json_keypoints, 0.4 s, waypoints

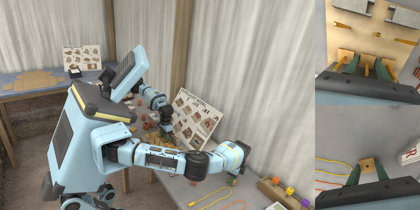R 604 -468 865, -1 -1 -100, 91 41 -1, 41. L 457 -21 884, -1 -1 -100, 1 100 -1, 49. Base. Camera -159 -936 1738, 45 75 -48, 86 -50 4
{"right": {"points": [604.9, -467.1, 984.7, 576.1, -480.3, 865.0, 632.0, -455.4, 864.5]}, "left": {"points": [457.8, -20.4, 1004.0, 457.3, 13.1, 883.8, 456.9, -55.5, 884.2]}, "base": [0.0, 0.0, 0.000]}

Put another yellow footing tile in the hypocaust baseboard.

{"right": {"points": [600.4, -469.8, 1021.3, 575.0, -482.0, 901.4, 625.1, -459.2, 901.1]}, "left": {"points": [457.7, -15.9, 1066.4, 457.9, 21.8, 946.4, 457.4, -53.8, 946.5]}, "base": [-0.5, -0.2, 0.000]}
